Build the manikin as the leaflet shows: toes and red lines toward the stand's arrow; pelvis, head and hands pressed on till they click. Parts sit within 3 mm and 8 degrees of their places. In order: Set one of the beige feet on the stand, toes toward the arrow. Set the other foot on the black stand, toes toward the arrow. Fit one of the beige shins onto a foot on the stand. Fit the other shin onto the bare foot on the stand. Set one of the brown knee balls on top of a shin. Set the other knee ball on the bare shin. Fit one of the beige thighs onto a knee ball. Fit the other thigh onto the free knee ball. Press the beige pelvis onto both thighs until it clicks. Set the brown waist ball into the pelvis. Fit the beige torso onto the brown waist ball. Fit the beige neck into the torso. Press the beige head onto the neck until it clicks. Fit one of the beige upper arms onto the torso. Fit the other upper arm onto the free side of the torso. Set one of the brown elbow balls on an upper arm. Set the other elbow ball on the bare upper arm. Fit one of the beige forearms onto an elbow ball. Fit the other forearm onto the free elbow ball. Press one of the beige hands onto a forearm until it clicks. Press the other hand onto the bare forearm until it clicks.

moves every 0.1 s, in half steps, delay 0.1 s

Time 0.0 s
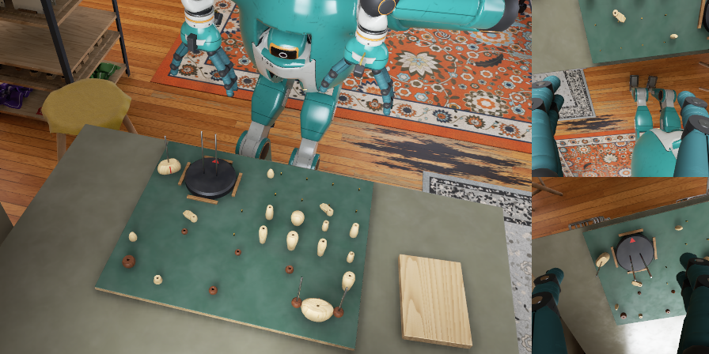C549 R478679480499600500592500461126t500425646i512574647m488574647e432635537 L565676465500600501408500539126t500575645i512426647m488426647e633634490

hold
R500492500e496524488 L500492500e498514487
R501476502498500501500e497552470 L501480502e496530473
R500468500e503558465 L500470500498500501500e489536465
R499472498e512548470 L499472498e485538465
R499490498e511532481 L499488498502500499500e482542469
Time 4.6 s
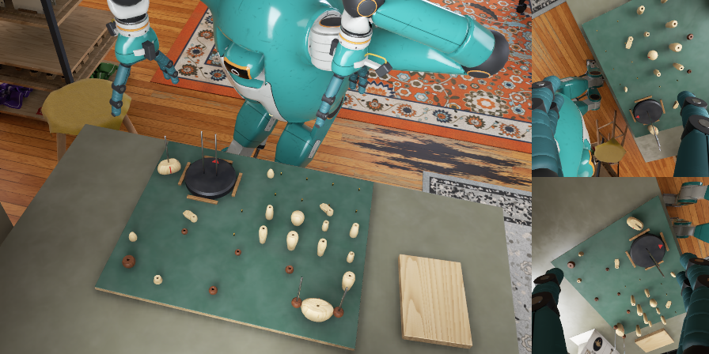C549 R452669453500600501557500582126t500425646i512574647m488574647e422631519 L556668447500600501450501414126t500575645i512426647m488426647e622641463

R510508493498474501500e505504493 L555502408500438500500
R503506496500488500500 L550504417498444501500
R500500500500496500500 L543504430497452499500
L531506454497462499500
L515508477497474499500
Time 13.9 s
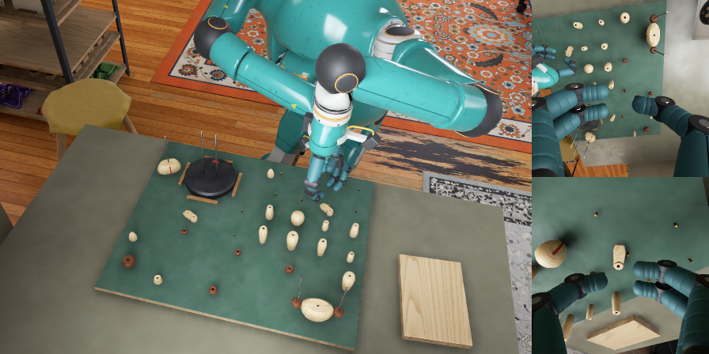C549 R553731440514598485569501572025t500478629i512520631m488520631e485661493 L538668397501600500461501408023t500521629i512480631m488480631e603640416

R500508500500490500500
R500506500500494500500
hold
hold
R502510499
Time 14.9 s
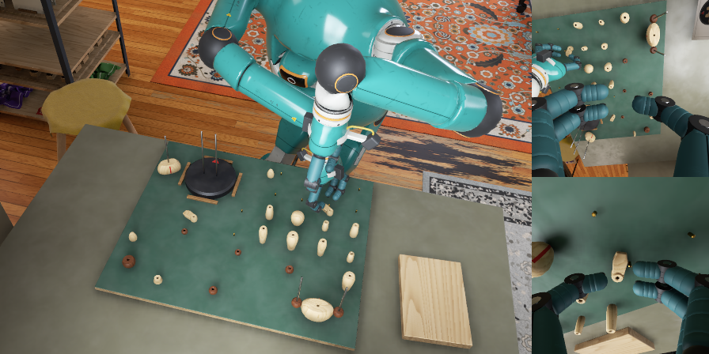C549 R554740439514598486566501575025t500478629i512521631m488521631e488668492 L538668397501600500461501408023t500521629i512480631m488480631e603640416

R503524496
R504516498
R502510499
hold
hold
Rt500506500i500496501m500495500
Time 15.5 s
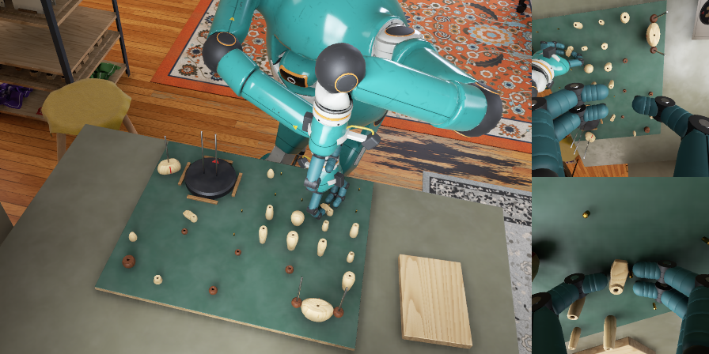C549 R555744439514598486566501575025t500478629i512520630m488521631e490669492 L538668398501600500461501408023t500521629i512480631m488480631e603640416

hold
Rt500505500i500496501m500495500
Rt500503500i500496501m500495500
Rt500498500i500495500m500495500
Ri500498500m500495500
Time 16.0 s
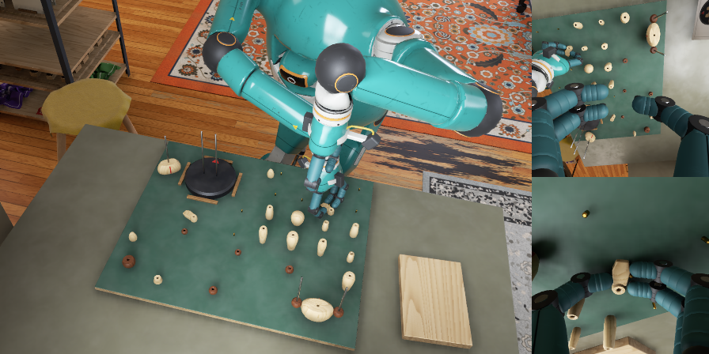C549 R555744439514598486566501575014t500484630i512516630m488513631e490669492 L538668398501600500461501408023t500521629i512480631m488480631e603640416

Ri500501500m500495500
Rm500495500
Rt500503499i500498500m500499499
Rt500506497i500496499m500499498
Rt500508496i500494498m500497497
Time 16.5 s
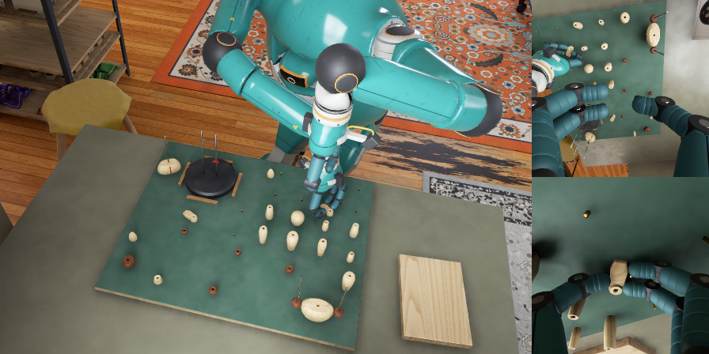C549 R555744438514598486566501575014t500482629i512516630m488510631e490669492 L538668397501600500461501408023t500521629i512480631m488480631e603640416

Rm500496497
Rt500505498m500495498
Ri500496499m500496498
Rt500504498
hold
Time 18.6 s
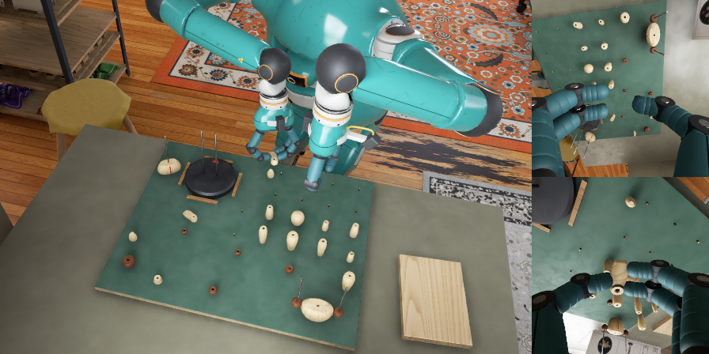C549 R516709452505598481595501531012t500484629i512514630m488510631e455645510 L538668397501600500461501408023t500521629i512480631m488480631e603640416

R417452526502528499500t500504498m500496498
R415458527502528499500
R418462527500528500500
R425472524500526500500
R436484520500522500500e473484545
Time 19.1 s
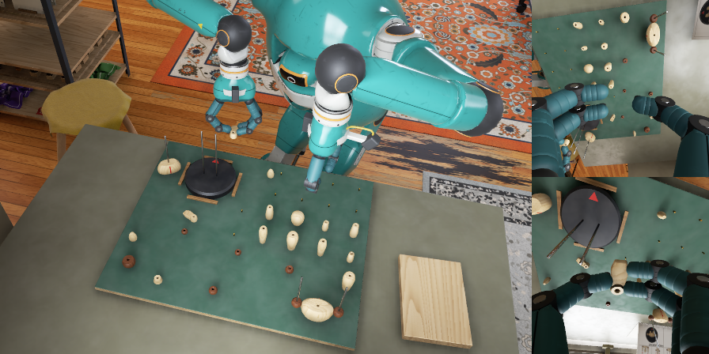C549 R493698459500598480600500505012t500484629i512514630m488510630e442639526 L538668398501600500461501408023t500521629i512480631m488480631e603640416

R458502514500518500500e482490531
R477512507501512502500e489502514
R490510503501506502500
hold
hold
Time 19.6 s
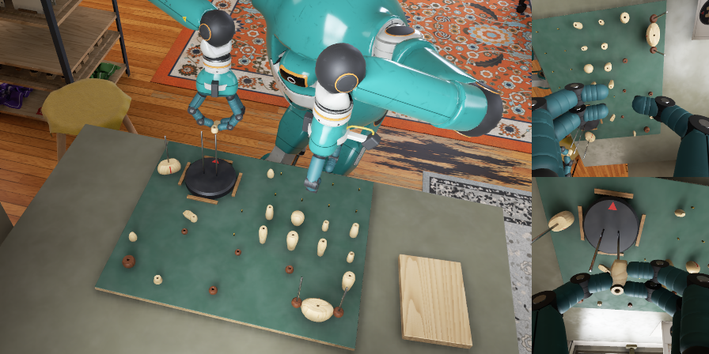C549 R487699462498598480600501495012t500484629i512514630m488510630e439638530 L538668397501600500461501408023t500521629i512480631m488480631e603640416

R500500500
hold
R501504502498500496500
R501508502498498492500
R499510503500498491500
R501510502
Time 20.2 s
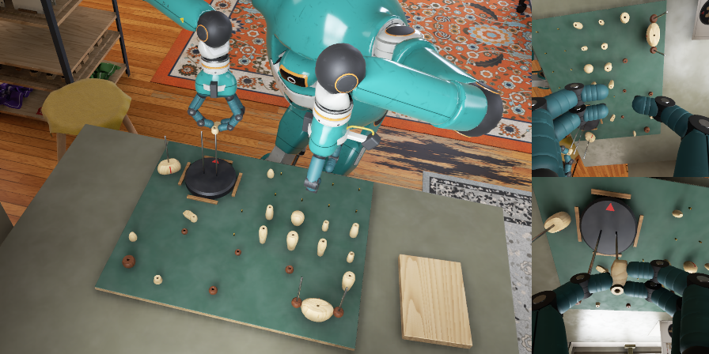C549 R487701462502598479600497496012t500484629i512514630m488510630e437640532 L538668397501600500461501408023t500521629i512480631m488480631e603640416

R500510500
R500508500
R500508500
R500508500
R500508500
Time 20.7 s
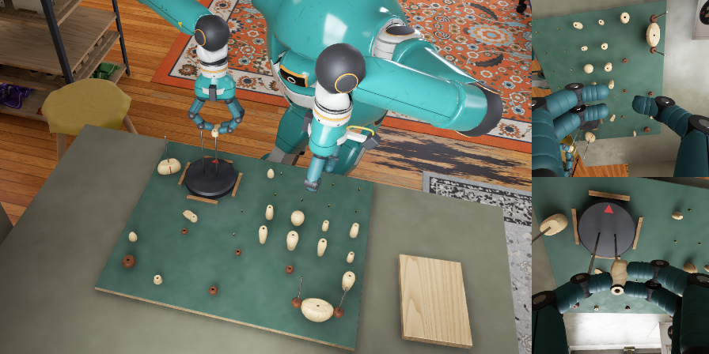C549 R487703462503598480600496496012t500484629i512514630m488510630e437642531 L538668397501600500461501408023t500521629i512480631m488480631e603640416

R500508500
R500506500
hold
hold
R500502500
R500514500
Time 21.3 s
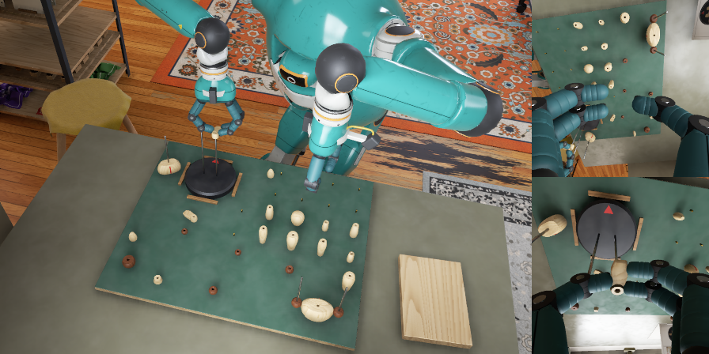C549 R487704462503598480600496496012t500484629i512514630m488510630e437642531 L538668397501600500461501408023t500521629i512480631m488480631e603640416

R500528500
R499548498t500505498
R499564498t500506497m500495497
R499568498t500507497i500495498
R500572500
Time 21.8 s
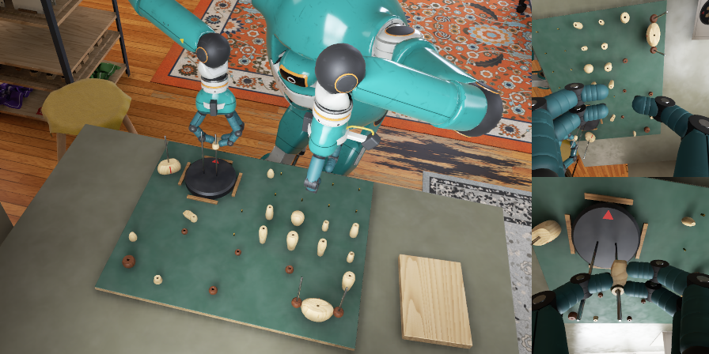C549 R487717462502598480600496495011t500484629i512514630m488511631e436649530 L538668398501600500461501408023t500521629i512480631m488480631e603640416

R500576500t500507497i500494498m500493497
R501574502
R501564502
R501552502
R501540502
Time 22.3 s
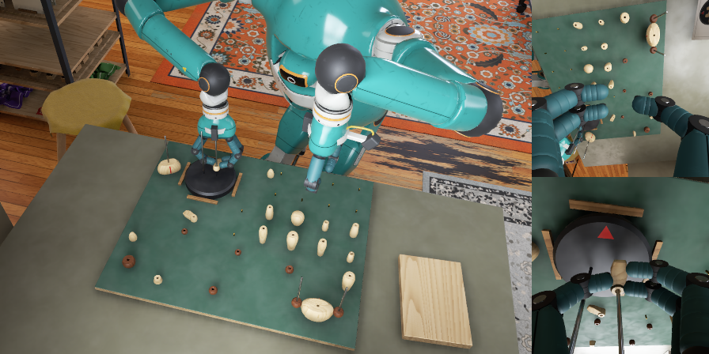C549 R487735463503598479600496495011t500484629i512514630m488510631e436660528 L538668397501600500461501408023t500521629i512480631m488480631e603640416

R501528502
R501514502i500495498m500494497
Ri500495497
hold
hold
R501502502t500504498i500497499m500497498 L495502503500510500500t500499500i500501500m500501500
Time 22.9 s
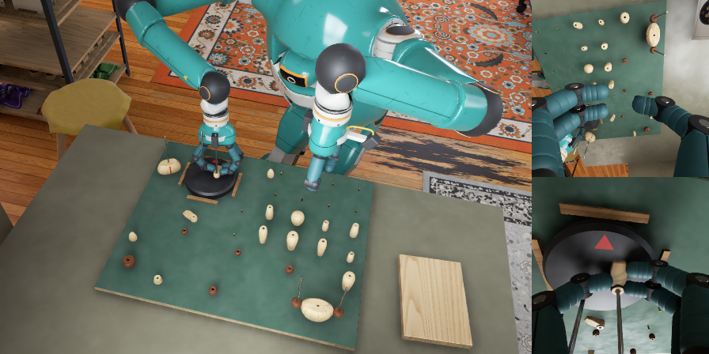C549 R487739463502598479600497495011t500484630i512513630m488510631e436663528 L538668397501600500461501408023t500521629i512480631m488480631e603640416

Rt500500501i500500501m500499500 L489508505499524498500e495490503
Rt500498500i500502500m500502500 L477518512498538496500e491482504
R499500503t500497500i500503500m500503500 L466526517499548498500e482490500
R500494500t500496499i500504500m500504500 L455534522499558498500
R500486500t500495500i500505500m500509500 L450542525498564496500
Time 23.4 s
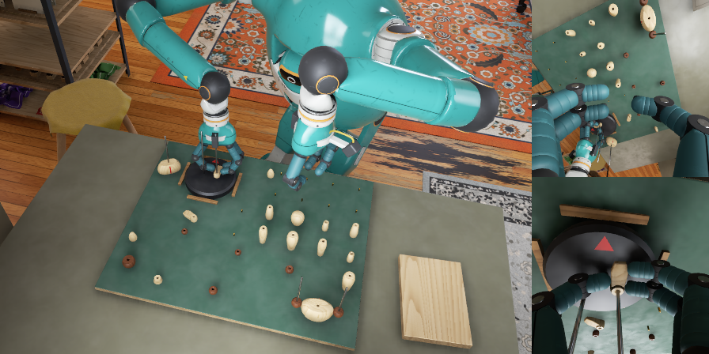C549 R487739463503598480600496496017t500480630i512516630m488513631e436663528 L531674401503600499429501429021t500520629i512481631m488481631e599638416

R499472498t500498500m500507500 L448542526498566496500
R499462498 L450542525500566496500
R500448500 L448542526500566496500
R500438500t500501500 L450542525502566495500
R500422500 L450540525502566495500e453512499
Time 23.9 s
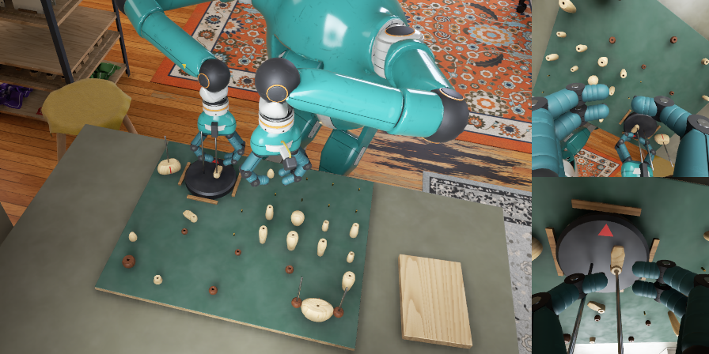C549 R487726463503598479600496496024t500478630i512520630m488520631e435656529 L517685408506600496401506486021t500520629i512481631m488481631e586643414

R500410500e504442509 L451542527502568495500
R500404500 L452540526500568496500
R496402502 L453540523502566495500
R483412515503500501500 L453540523503566492500
R467426532505500502500 L452542524503566492500
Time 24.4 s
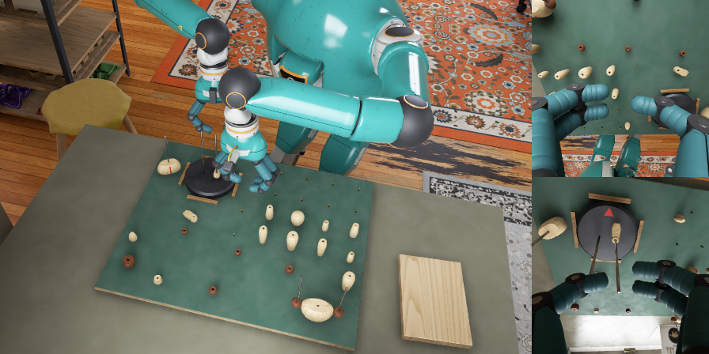C549 R485700464503598480600496496024t500479630i512520630m488520631e436642533 L504697415509599494413511548021t500520629i512481631m488481631e572648415

R452450551507500501500 L452542524504566494500
R441472565507500501500e474482573 L453540523504566494500
R433484571509500500500 L452542524503566492500
R431490572510500502500 L452542526503566492500
R431494572510500502500 L454544525505566493500
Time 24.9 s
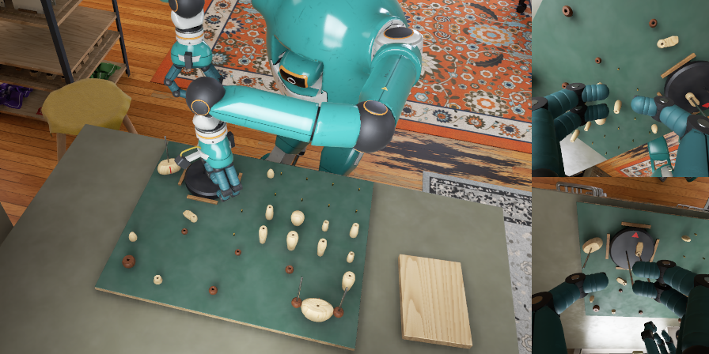C549 R471692480502599486600497495024t500479630i512520630m488520631e430638549 L492707421512599491455513588021t500520629i512481631m488481631e560653417

R433496571508500503500 L453544523505566493500
R431500572508500503500 L453546523506566490500
R431506572510500502500e494502583 L453546523506566490500
R433508571510500502500e500500580 L453548523506566490500
R436512570508500503500 L458550523506564490500
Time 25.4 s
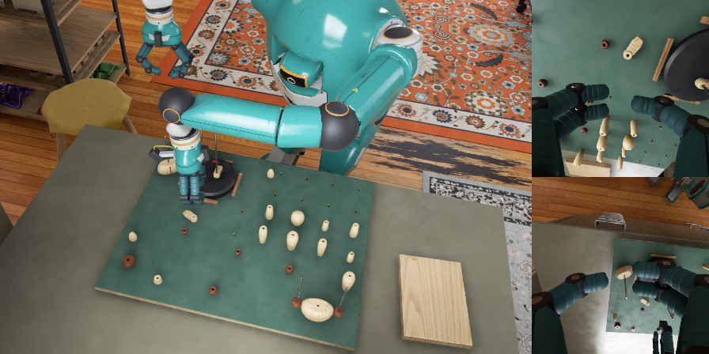C549 R450692503500600495600500495024t500479630i512520630m488520631e427640577 L478721428515598489523507597021t500520629i512481631m488481631e543661426

R443518560507500501500 L465550520506560490500
R452524548507500501500 L471544514505552493500
R467526532 L482534509504540496500
R484526517503500501500 L491524504503528496500
R495516507503500501500 L496512502501514497500
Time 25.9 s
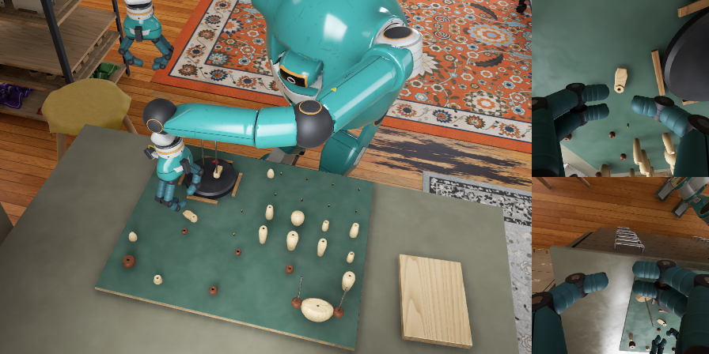C549 R439699515500600500600500495024t500479630i512520630m488520631e428643589 L471732432517598487563500578021t500520629i512481631m488481631e535667432

L500504500
hold
hold
L503510496500502500500
L506520495
L508530494
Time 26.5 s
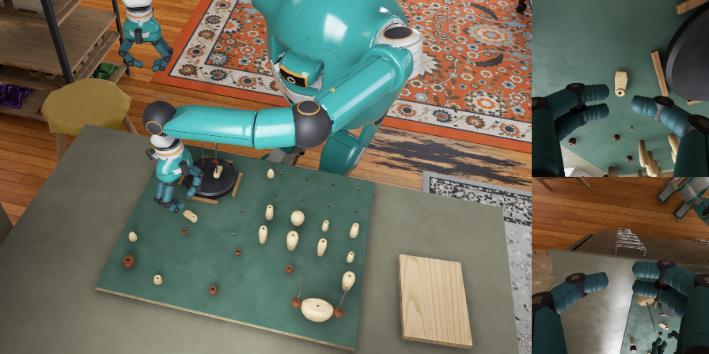C549 R439699515499600500600501495024t500479630i512520630m488520631e428643589 L471733432517598486564500577021t500520629i512481631m488481631e535668432

L507536492501500502500
L506536495
L504532496
L503524496
L504518498
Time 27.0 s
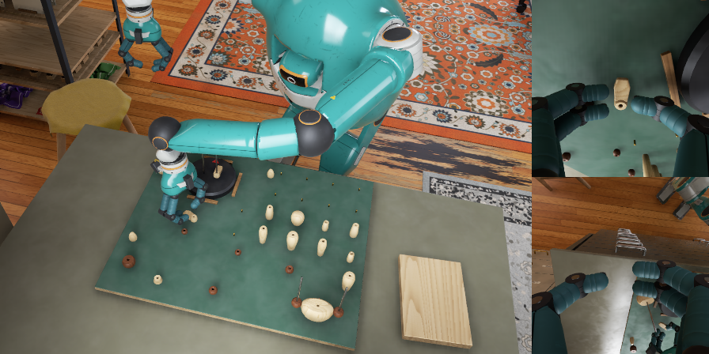C549 R439699515499600500600501495024t500479630i512520630m488520631e428643589 L473743430516598487565499576021t500520629i512481631m488481631e537673431

L502508499
hold
hold
L500500500t500496500i500505500m500505500
hold
Lt500496500i500505500m500505500
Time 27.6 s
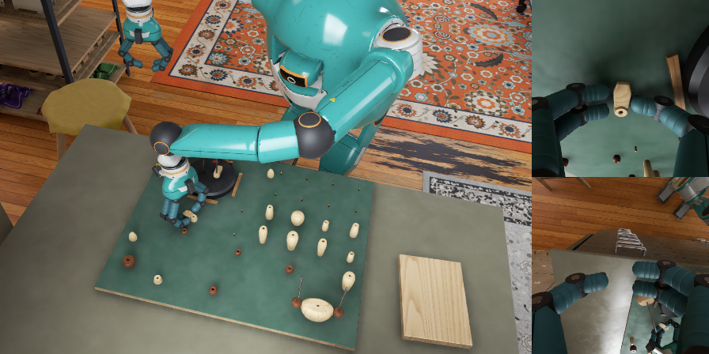C549 R439699515499600500600501495024t500479630i512520630m488520631e428643589 L474744430516598487565500576017t500518629i512483631m488483631e537673431

Lt500497500i500505500m500505500
Lt500502500i500500499m500505500
Lt500500499i500501499m500501499
Lt500497498i500503498m500502498
Lt500493497i500505498m500503498
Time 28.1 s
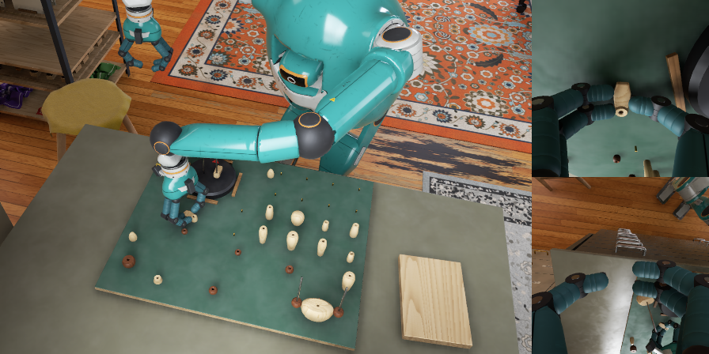C549 R439699515499600500600501495024t500479630i512520630m488520631e428643589 L474744430516598487565500576013t500517629i512486630m488488631e537673431

Lt500494497i500505498m500503498
Lt500493497i500506498m500505498
hold
Li500507497
hold
L500498500
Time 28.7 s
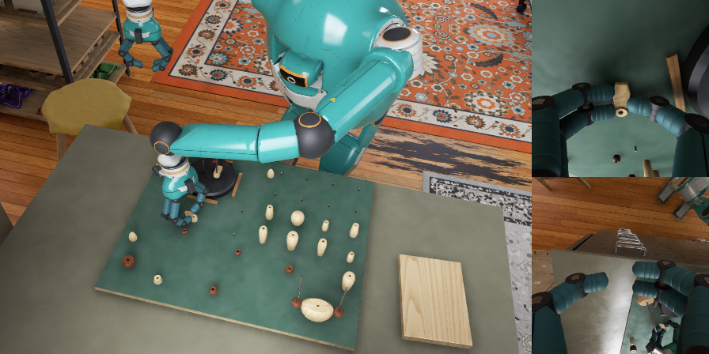C549 R439699515499600500600501495024t500479630i512520630m488520631e428643589 L474744430516598487565500576011t500515629i512486630m488488630e537673431

L500494500
L500484500500502500500
L500472500500506500500
L500456500501512502500
L501440502503518501500
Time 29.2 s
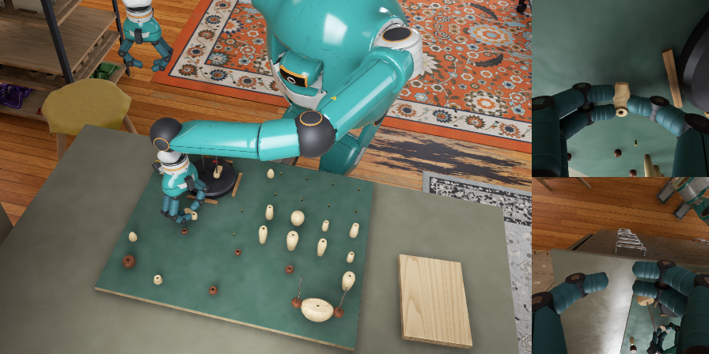C549 R439699515499600500600501495024t500479630i512520630m488520631e428643589 L474740430516598486567500574011t500515629i512486630m488488630e538670430

L503424505503526501500
L503414514503536501500
L505408524501544502500
L508412538503548501500
L510418551502552499500
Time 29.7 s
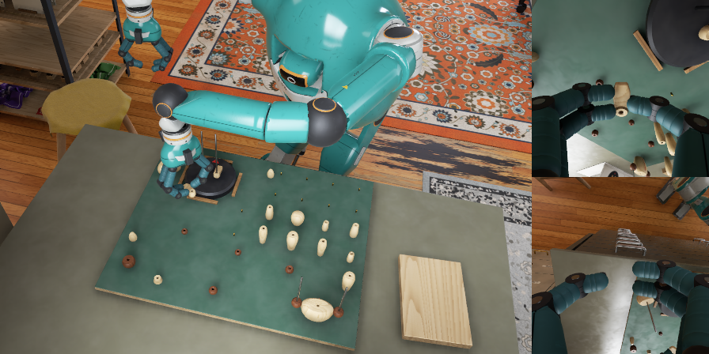C549 R439699515499600500600501495024t500479630i512520630m488520631e428643589 L474717434509598484587500549011t500515629i512486630m488488630e542657427

L512426561500554500500
L513434572498554501500
L514444578497552499500
L513460576497550499500
L512476570497546499500
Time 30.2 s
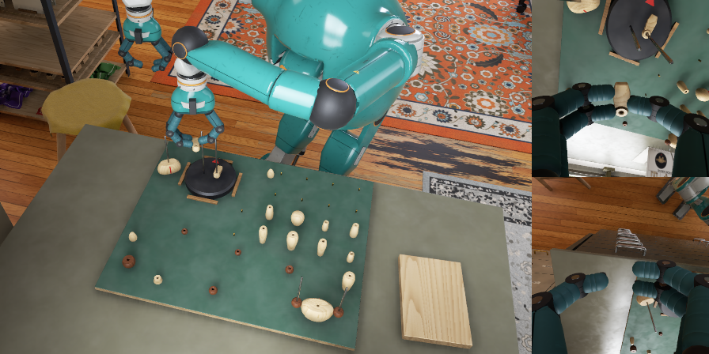C549 R439699515499600500600501495024t500479630i512520630m488520631e428643589 L477699453500598481600500500011t500515629i512486630m488488630e542648428

L511496553499536498500
L507514532499526498500
L503518514500516500500
L500510504500506500500
hold
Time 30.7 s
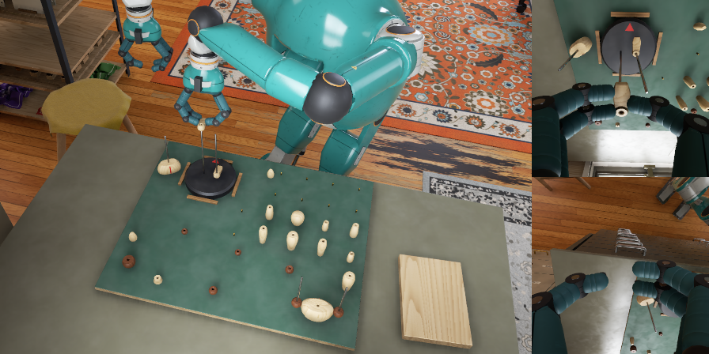C549 R439699515499600500600501495024t500479630i512520630m488520631e428643589 L479700463495598480596500473011t500515629i512486630m488488630e541648429

hold
hold
L499504503499500498500
L498508505
L498510505497498499500
L500512504497498499500
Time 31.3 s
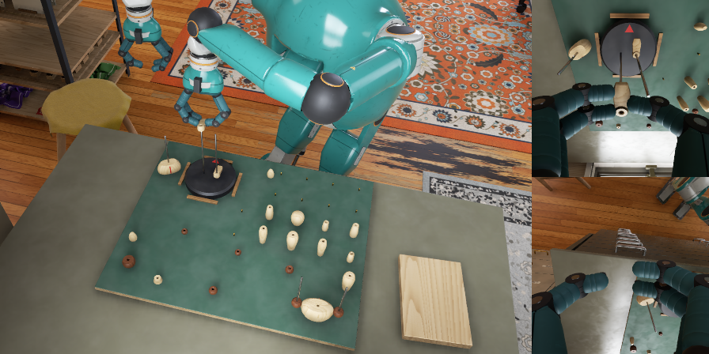C549 R439699515499600500600501495024t500479630i512520630m488520631e428643589 L479701464496598479596498474011t500515629i512486630m488488630e540649430

L502510504499500498500
L501508502
L500508500
L500508500m500504498
L500508500
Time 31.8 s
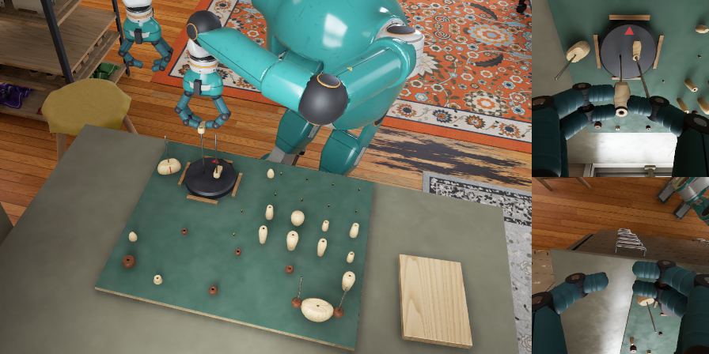C549 R439699515499600500600501495024t500479630i512520630m488520631e428643589 L479703464497598478597497474011t500515629i512486630m488488630e539650430

L500508500
L500508500
hold
hold
hold
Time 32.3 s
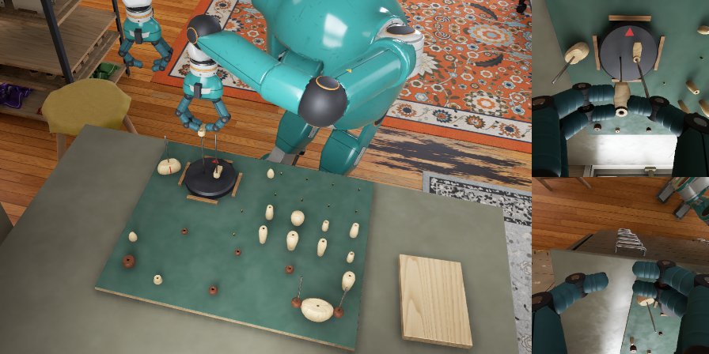C549 R439699515499600500600501495024t500479630i512520630m488520631e428643589 L479705464497598478597497474011t500515629i512486630m488488630e539651430

L500508500
L499524498
L500542500
L500560500
L500574500
L500582500
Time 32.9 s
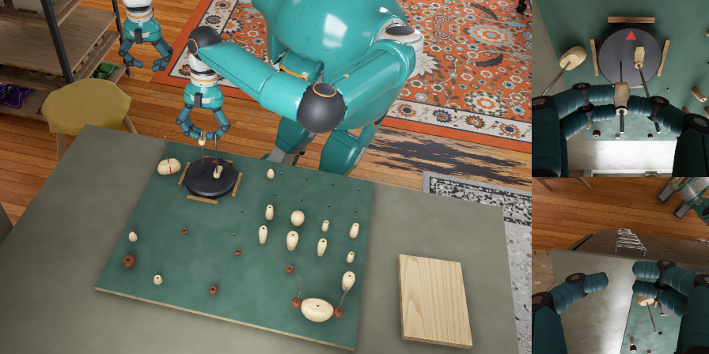C549 R439699515499600500600501495024t500479630i512520630m488520631e428643589 L479716464497598478597497474011t500515629i512486631m488488630e538658429

L500582500
L499574498
L500558500
L500542500
L500528500
